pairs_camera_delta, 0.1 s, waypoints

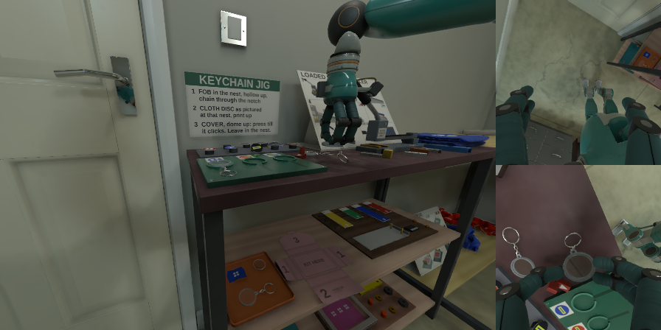R 197 -51 394, 0 97 26, -7 26 -96, 37, tips 0 -28 130, 12 26 131, -12 26 130. L -359 -150 -109, 0 97 25, 70 -18 69, 126, tips 0 75 145, 12 -74 147, -12 -74 147. Base. Head -46 15. Camera 99, 0 -97 -25

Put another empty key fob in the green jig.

R: position x=-40 y=-43 z=-32 rotation rx=-0.2 ry=+18.3 rz=+4.9 grip=-15 thumb thumb_x=+0 thumb_y=+7 thumb_z=-3 index index_x=+0 index_y=-5 index_z=-2 middle middle_x=+0 middle_y=-5 middle_z=-2 | L: position x=+0 y=+0 z=+0 | base forward=+0 left=+0 turn_left=+0.0 | head pan=+0.2 tilt=+0.0
